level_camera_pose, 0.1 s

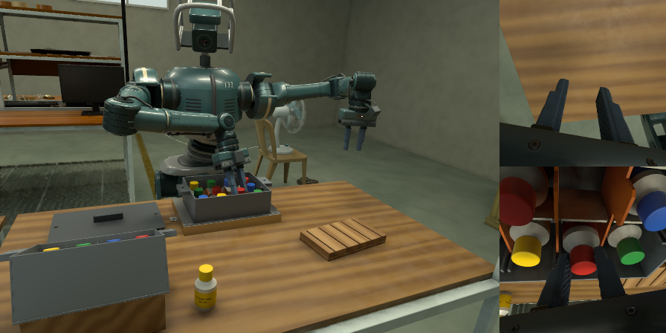R -10 390 934, 30 89 -35, 75 1 66, 27. L 358 268 1066, 0 100 1, -100 0 -3, 33. Base. Camera 492, 2 32 95, 100 -6 0
R498597484530589465575501566027 L590567517500600501400500497033 B500500500

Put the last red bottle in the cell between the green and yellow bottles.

R498600484530589465575501566021
